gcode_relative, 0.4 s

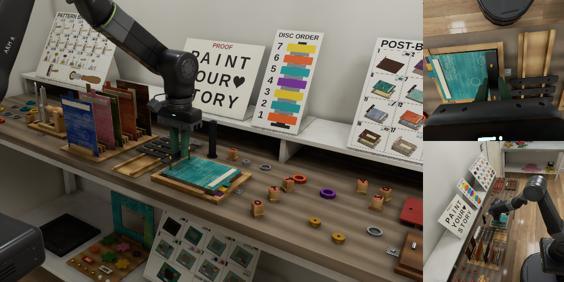R 538 -213 63, 0 0 -100, 10 100 0, 21. Base. Camera -243 -716 462, 82 43 -37, 47 -88 2

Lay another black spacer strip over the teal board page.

G91 G1 X-0.3 Y-0.3 Z-23.3 A0.0 B0.0 C0.0 S0.2
